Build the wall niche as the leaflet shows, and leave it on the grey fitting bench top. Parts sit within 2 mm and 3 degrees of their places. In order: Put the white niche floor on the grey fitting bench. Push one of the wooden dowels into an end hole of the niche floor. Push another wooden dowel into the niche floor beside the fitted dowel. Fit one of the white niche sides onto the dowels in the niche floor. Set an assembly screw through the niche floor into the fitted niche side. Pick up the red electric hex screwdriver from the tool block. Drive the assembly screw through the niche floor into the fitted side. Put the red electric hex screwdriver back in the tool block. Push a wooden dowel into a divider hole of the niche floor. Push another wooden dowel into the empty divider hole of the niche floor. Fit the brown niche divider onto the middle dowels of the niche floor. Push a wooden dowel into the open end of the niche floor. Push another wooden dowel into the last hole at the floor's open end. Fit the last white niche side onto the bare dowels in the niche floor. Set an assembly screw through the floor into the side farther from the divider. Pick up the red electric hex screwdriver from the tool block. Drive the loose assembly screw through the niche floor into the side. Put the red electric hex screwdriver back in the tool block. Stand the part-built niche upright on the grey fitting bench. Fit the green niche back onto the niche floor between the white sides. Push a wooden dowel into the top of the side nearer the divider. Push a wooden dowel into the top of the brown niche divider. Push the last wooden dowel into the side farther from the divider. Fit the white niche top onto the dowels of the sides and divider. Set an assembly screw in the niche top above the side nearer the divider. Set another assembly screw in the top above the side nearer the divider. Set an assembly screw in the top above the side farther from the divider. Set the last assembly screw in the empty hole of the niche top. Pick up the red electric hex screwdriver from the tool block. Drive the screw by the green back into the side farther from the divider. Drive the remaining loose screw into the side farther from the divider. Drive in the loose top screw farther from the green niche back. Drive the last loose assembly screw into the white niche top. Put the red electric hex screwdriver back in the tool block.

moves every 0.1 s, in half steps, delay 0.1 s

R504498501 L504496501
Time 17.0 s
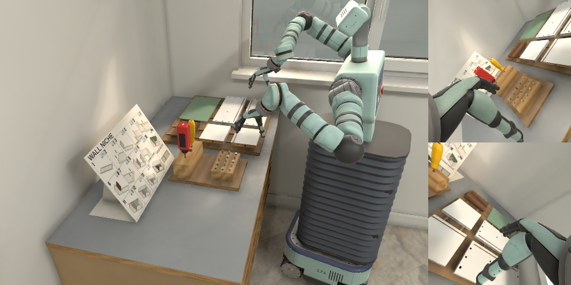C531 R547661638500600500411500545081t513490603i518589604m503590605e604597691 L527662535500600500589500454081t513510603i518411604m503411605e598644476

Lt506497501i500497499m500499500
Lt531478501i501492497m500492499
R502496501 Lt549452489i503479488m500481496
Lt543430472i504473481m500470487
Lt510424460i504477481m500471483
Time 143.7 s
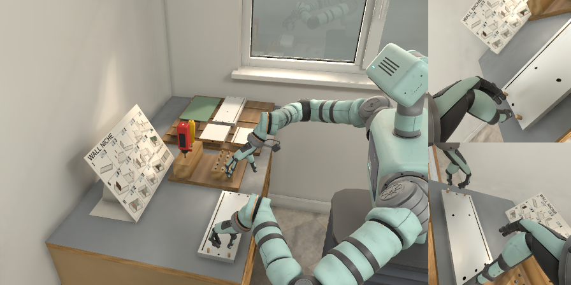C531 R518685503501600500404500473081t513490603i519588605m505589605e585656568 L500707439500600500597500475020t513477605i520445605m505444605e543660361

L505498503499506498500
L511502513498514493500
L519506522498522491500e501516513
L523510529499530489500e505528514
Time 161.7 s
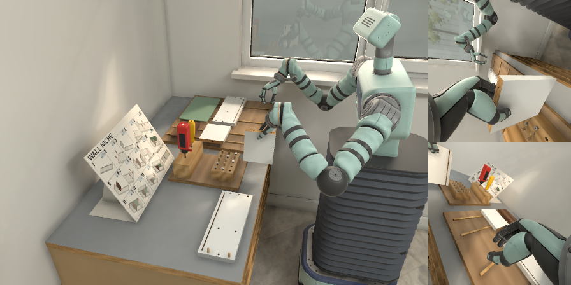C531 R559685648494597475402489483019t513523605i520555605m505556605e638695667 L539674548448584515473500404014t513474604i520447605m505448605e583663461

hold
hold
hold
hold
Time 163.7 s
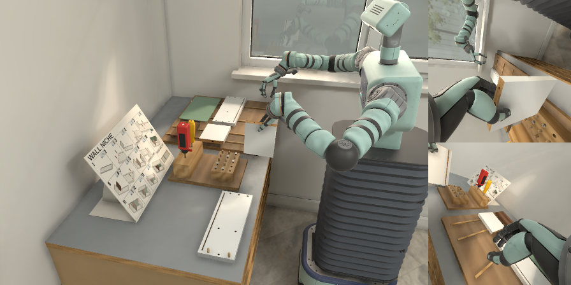C531 R559676649494597475402489483019t513523605i520555605m505556605e650653695 L539665549448584514473500404014t512474604i520447605m505448605e585637456

R505496497
B500503500
B501509500
B503517500
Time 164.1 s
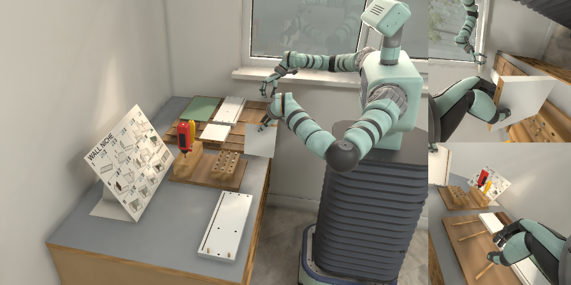C531 R559676648493597475402489483019t513523605i520555605m505556605e650653695 L539665548447584514473500404014t512474604i520447605m505448605e585637455

B504526500
B505535500
B506542500
B507548501
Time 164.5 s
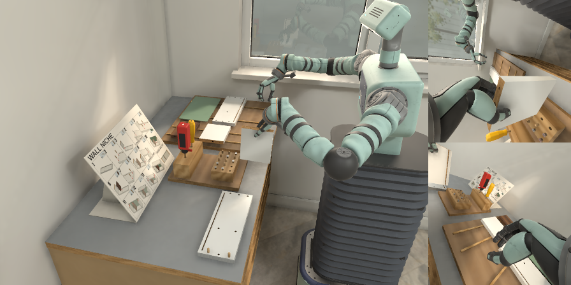C531 R554676636493597475402489483019t513523605i520555605m505556605e645653684 L533665536448584514473500404014t512474604i520447605m505448605e581637444

B507554501
Lt501491498i499503500m500507497 B508559500
B509563500
B509565500
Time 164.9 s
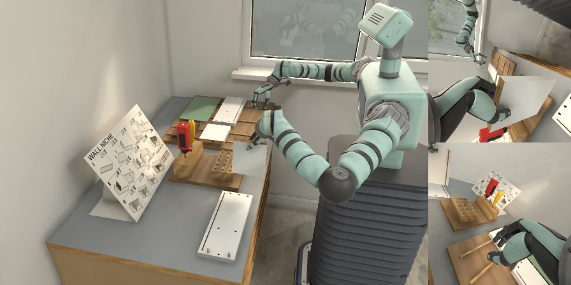C531 R545676613493597475402489483019t513523605i520555605m505556605e636653662 L524665512447584514474500404014t513474604i520447605m505448605e572637422

B510567501
B510568501
B509567500
B509564500
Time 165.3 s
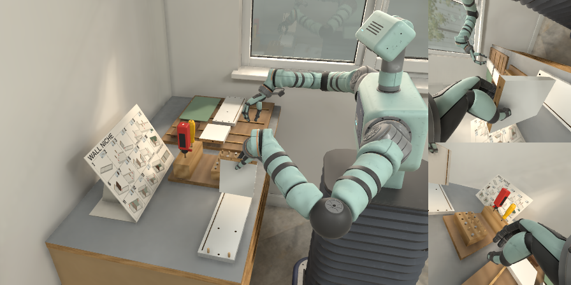C531 R532676584494597475402489483019t513523605i520555605m505556605e625653634 L512665484448584514474500404014t513474604i519447605m505448605e560637394

B509561500
B508557500
B507552501
B507546501
